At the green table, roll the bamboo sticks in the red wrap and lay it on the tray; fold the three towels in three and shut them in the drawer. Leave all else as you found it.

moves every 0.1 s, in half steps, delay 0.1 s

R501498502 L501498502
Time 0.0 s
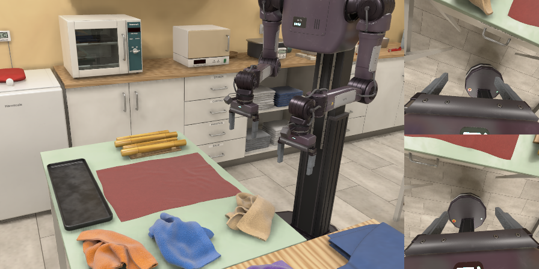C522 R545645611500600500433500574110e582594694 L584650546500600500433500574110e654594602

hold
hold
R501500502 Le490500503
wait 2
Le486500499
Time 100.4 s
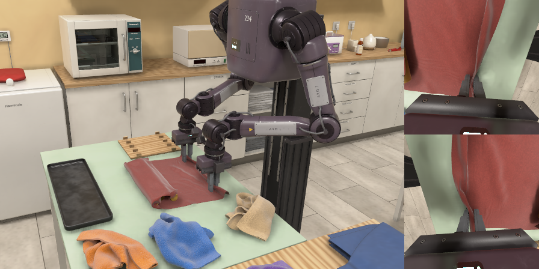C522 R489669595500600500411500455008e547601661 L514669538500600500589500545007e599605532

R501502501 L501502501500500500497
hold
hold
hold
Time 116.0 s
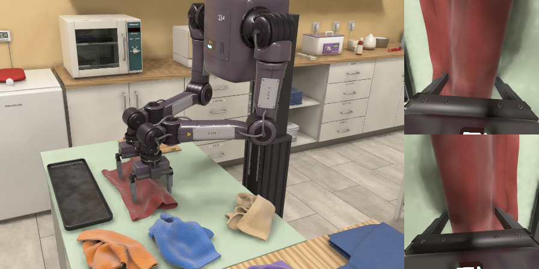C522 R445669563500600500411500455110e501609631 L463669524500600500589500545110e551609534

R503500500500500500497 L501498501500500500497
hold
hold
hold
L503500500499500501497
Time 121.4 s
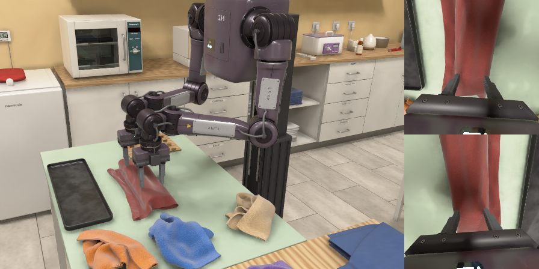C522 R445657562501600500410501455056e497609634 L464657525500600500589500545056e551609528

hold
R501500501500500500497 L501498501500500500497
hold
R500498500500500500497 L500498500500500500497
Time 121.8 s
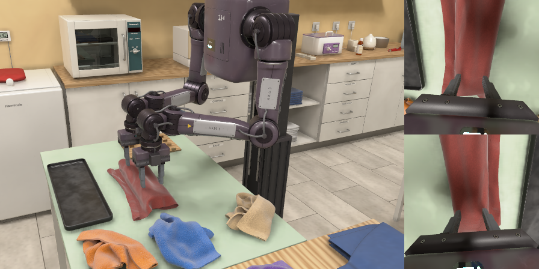C522 R445657563500600500410500455050e497609634 L464657525500600500589500545050e551609527

hold
R501498501500500500497 L501500501500500500497
hold
R503500500500500500516 L503498500500500500516
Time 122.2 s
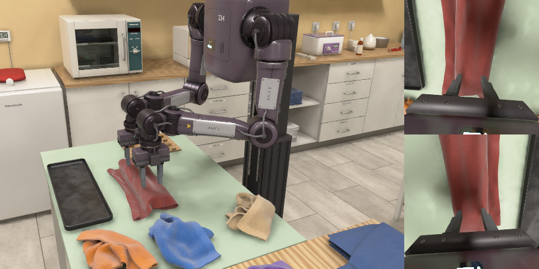C522 R445657562500600500410500455044e497609634 L463657525500600500589500545044e551609528

R503486500 L503484500
R501464501 L503464500
R492466523 L509462484
R475486556 L523478461
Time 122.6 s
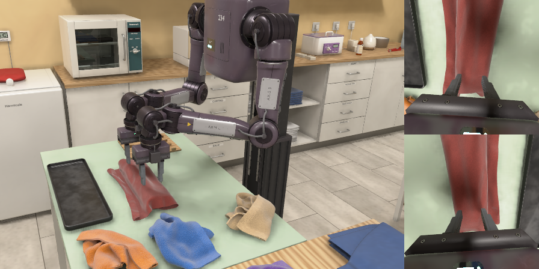C522 R445653562500600500411500455049e496609634 L464654524500600500589500545054e551609526

R465500577 L531490447
R464502582 L532492443
R464504582 L532492443
R461504582 L532492443
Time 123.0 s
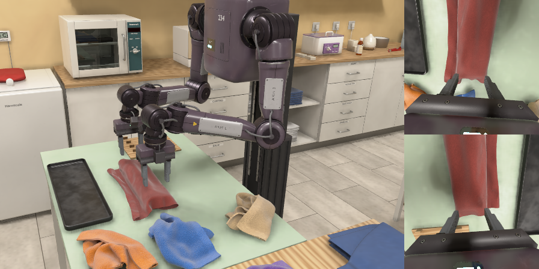C522 R438652577500600500410500455060e500609640 L469650514500600500589500545060e556609524

R461504582 L532492443
R463502580 L532492443e511498497
R475502559 L524494460e507498496
R491500524 L511496483e500500497
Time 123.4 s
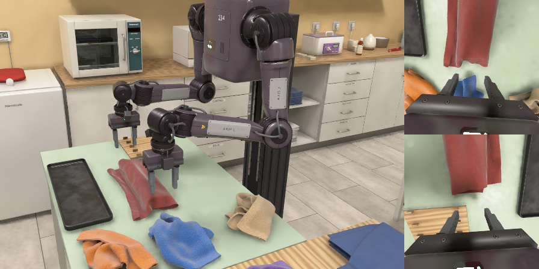C522 R429653595501600500410500455060e504609642 L476648501500600500589500545060e560608525

Le497500497
hold
R501500501499500501494 L501500501500500500494
R511500483 L499506513
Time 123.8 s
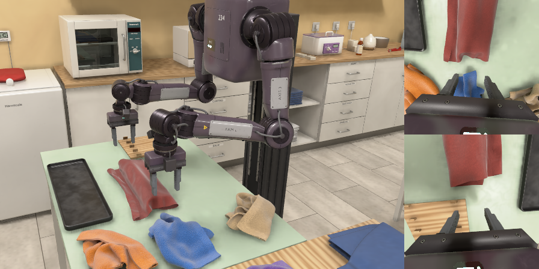C522 R428653598500600500410500455060e505609642 L477648499500600500589500545060e560608524

R530500454500500500500 L492514531
R541502434 L488518541
R543502431e480500501 L487520543
R534506447500500500494e484502496 L488520533500500500494
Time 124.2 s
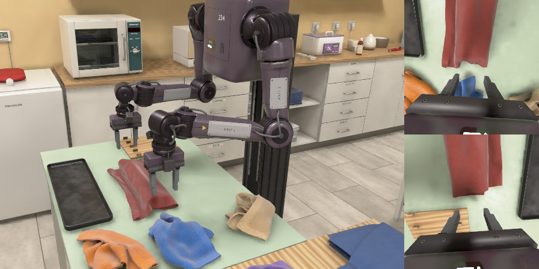C522 R433654589500600500411500455054e504609642 L476651504500600500589500545054e560608525

R518512473e497502492 L493522519
R508516488499500499496e504500490 L499522510501500501496
R505518494 L499522507
R504518496 L500520506
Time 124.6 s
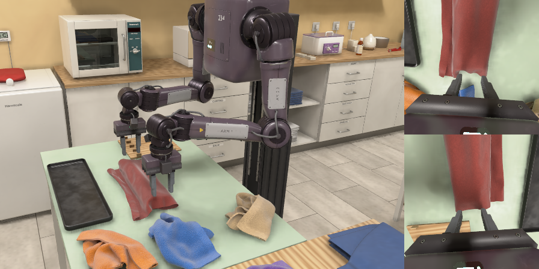C522 R437656581500600500410500455044e503609642 L474656509500600500589500545044e559609528

R503518497 L501518501
R501518499 L503518500
R501518501 L501518501
R501518501 L500518503
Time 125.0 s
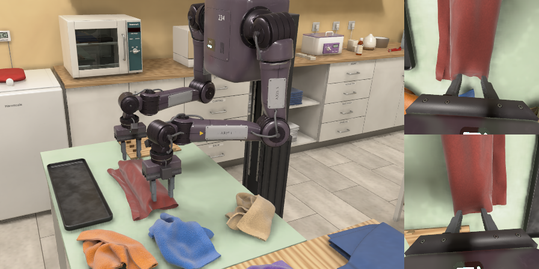C522 R438661580500600500410500455044e504609640 L473661509500600500589500545044e559609531

R503516500 L500516503
R503512500 L501510501
hold
hold
